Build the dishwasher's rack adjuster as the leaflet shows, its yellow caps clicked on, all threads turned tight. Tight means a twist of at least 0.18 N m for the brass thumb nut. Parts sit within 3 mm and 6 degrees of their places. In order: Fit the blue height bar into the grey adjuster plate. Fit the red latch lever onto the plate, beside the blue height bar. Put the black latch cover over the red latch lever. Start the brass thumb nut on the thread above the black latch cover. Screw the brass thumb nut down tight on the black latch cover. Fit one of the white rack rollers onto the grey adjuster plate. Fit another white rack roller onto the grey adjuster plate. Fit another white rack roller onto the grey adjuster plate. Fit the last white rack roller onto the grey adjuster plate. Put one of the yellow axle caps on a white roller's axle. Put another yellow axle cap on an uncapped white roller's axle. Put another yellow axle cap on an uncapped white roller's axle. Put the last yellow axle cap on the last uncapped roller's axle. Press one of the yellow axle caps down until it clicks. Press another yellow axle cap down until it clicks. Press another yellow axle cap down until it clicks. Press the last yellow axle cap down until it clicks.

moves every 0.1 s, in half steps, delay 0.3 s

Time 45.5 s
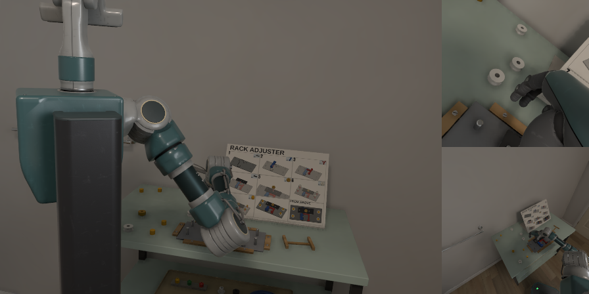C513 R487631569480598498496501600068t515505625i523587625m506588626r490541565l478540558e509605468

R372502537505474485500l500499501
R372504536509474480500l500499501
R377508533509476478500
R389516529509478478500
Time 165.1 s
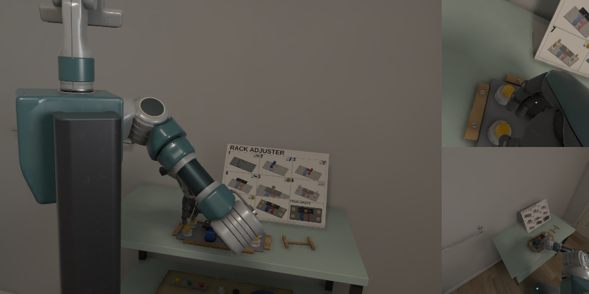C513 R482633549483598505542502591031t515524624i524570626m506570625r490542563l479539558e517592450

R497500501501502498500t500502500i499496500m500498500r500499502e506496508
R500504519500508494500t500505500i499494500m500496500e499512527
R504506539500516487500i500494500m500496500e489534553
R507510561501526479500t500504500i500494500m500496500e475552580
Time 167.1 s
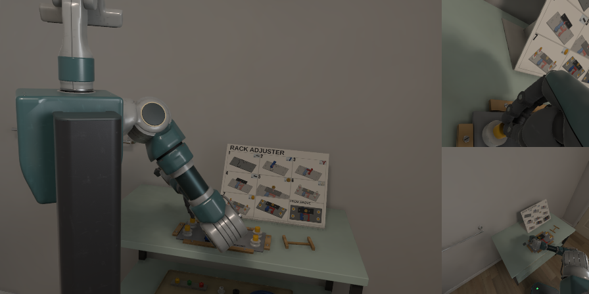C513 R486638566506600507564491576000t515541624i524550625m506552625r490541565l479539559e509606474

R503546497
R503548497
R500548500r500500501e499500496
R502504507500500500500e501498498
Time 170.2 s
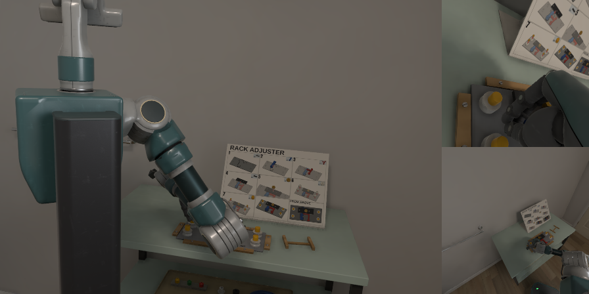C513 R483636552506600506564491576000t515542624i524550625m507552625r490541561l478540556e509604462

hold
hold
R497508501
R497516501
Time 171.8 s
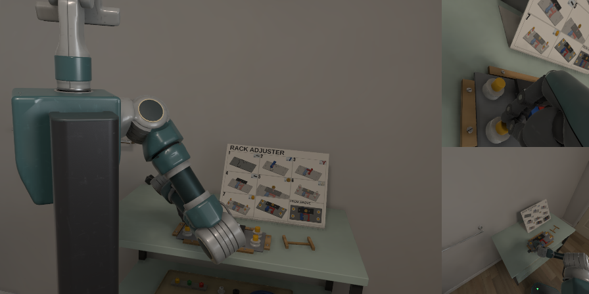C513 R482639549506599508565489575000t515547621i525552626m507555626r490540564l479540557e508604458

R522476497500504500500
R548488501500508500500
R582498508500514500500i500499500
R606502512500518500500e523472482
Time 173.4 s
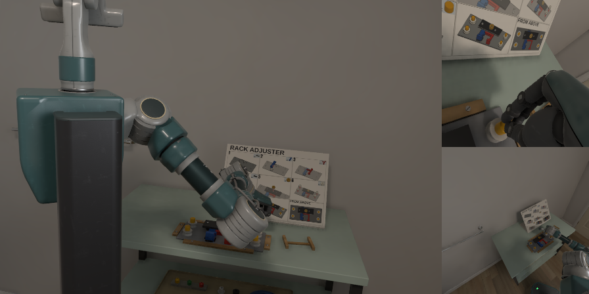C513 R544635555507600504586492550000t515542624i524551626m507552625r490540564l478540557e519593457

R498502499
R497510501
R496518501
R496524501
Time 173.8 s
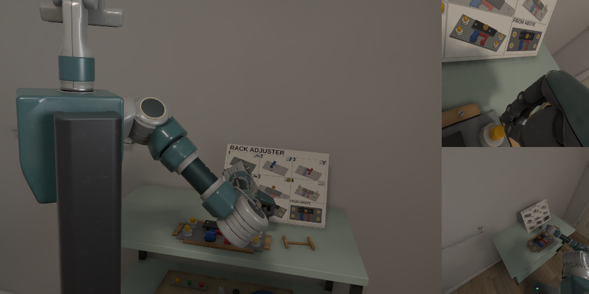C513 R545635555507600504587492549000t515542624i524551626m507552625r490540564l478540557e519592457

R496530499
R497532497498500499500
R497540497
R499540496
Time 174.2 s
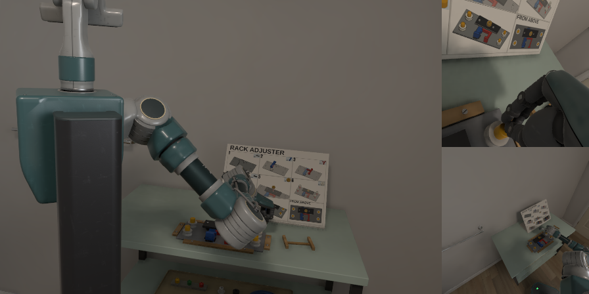C513 R545638556507600505587491549000t514543623i524551626m507552625r490540564l478540557e518594457

R500540494i499496499
R499540496
R499534497m499496499
R501514496
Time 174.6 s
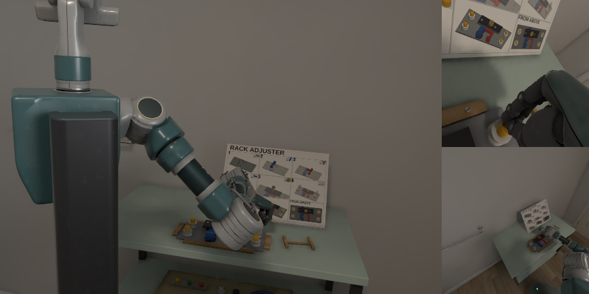C513 R544639556508599506586490549000t515547621i525552626m507555626r490540564l478540557e518594458

R504494493e510490495
R501482477e507484479
R494474456i499498499e499484460
R485476436e488486441
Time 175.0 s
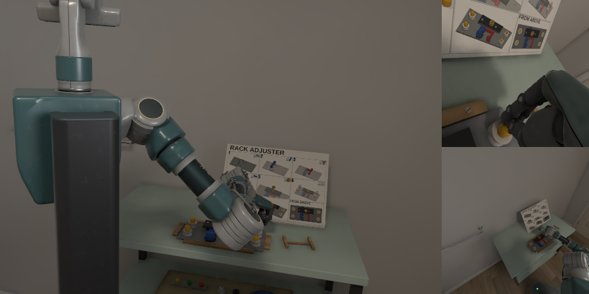C513 R544639556508600505587491549000t515547622i525552626m506554626r490540564l478540557e518595458

R483490429e482486435
R488502441
R492508461e474506464
R494512481e472520482
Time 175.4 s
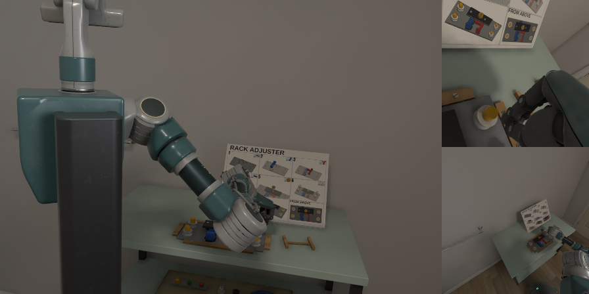C513 R543635546508600504587491549000t514543623i524549625m506552626r490540564l478540557e517592450

R494514492e475522494
R496520499e484516499
R496528499
R494532498
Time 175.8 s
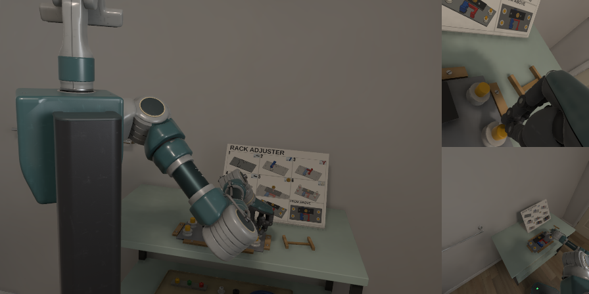C513 R542637539508600504587491549000t514543623i524549625m506552626r490540564l478540557e511594441

R497540497t501498501i500501500
R499542496m500498499
Ri500498500
R499540497
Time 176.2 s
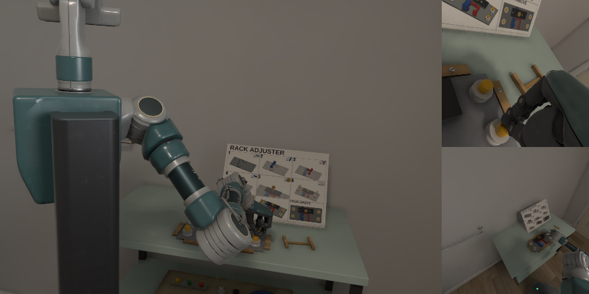C513 R541638539509600505586490549000t513545622i524549625m506553626r490540564l478540557e509595441

R497536501
R501516503
R505494504
R506480502
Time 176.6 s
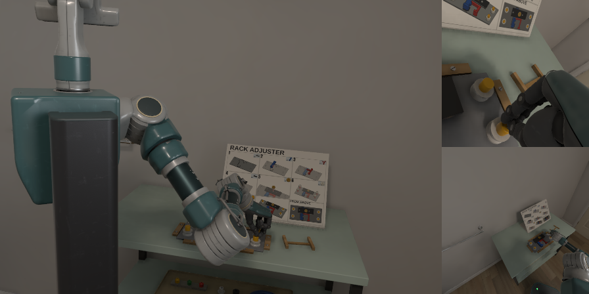C513 R541639538509599505586490549000t514547621i525550626m506555627r490540564l478540557e509595441

R500470500i499500500
R495474496t501499501
hold
hold
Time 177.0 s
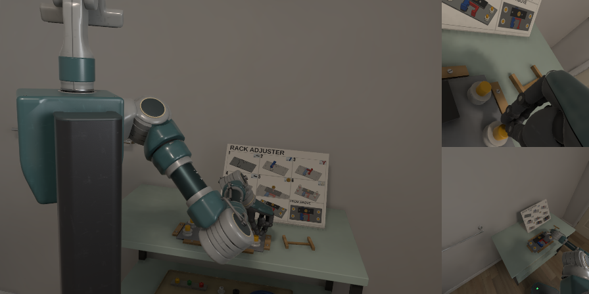C513 R542636539507600503587492549000t514543623i524550625m506553626r490540564l478540557e510594442

hold
hold
hold
R496498501
R495498503
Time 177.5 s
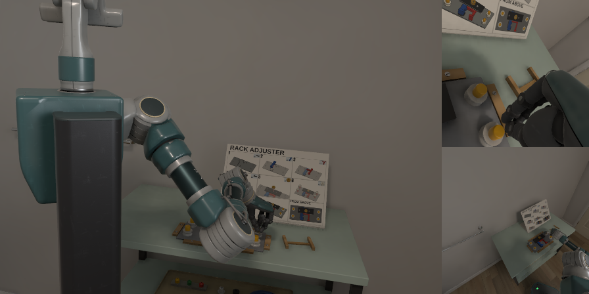C513 R542634539508600503587492549000t514543624i524551626m506553626r490540564l478540557e510594441

hold
hold
hold
hold
hold
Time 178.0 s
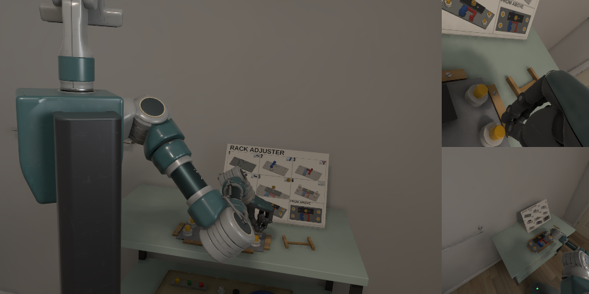C513 R542634539508600503587492549000t514543624i524551626m506553626r490540564l478540557e510594441

R487486483506494506500
R473476461511488516500t501494501i500504501m500503500r500500501l501499501e466492444
R454476430518478529500t500481502i501518502m501517501l500500501e444474403
R440482408521472539500t500470501i501530501m500525501r500500502l500500502e430450380
R435486398523470544500t500472499i500525499m500525499e433420377
R436492401522472547500i499518498m499517499e442406394
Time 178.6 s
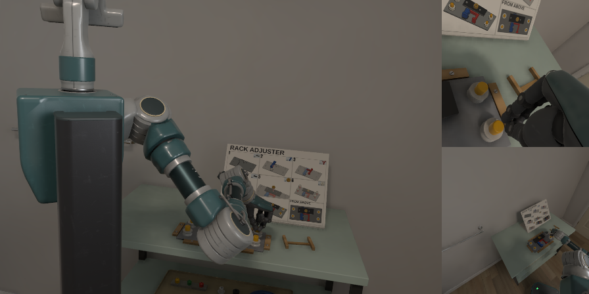C513 R539632536503600507585494552000t514542624i524552626m506553626r490540564l479540558e507593436

R437496403518474548500i499508498e433432421
R437496405516476547500m500504499e421466444
R442496422513480542500t500499500e431490467
R454498441508486532500e454494480
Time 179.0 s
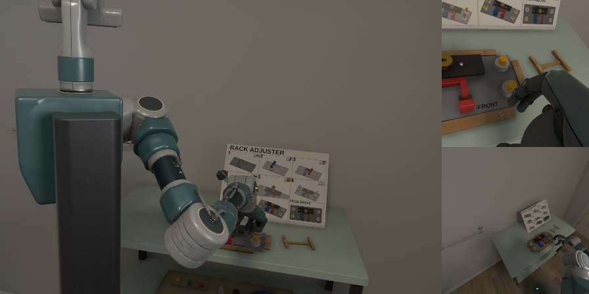C513 R525628517472594520572507569054t515512624i524580626m506581626r490540566l478540560e493579412

R473500466504490518500e479498493
hold
hold
R497500501499500502500
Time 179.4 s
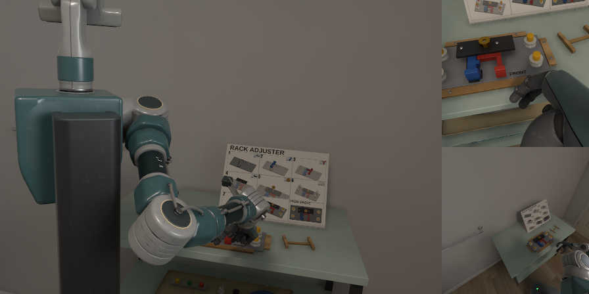C513 R512627500443579523557519580061t515509624i524584625m506584625r490540566l478540560e478574403

R496500501
hold
hold
hold
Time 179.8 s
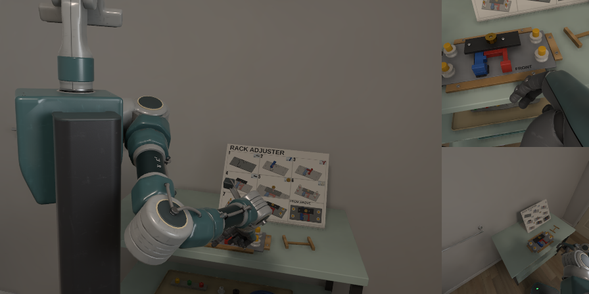C513 R512627499441578522556520581061t515509624i524584625m506585625r490540566l478540560e478574403

hold
hold
hold
hold
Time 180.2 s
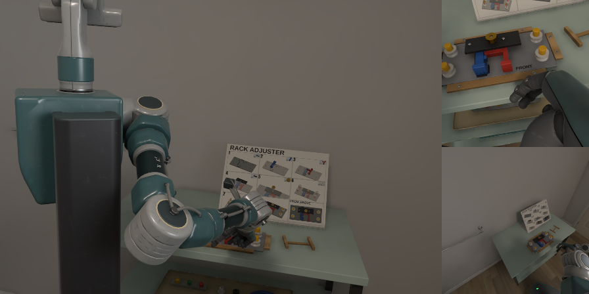C513 R511627499441577522556520580061t515509624i524584625m506585625r490540566l478540560e478574403

hold
hold
hold
hold
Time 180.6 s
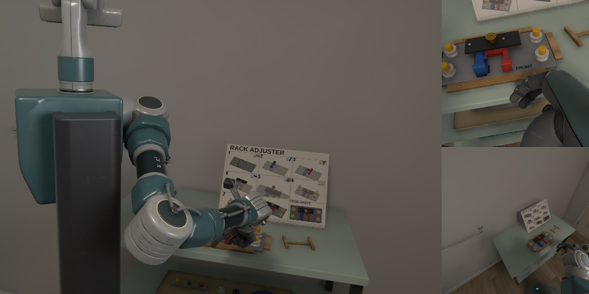C513 R511627499441577522556520580061t515509624i524584625m506585625r490540566l478540560e478574403

done
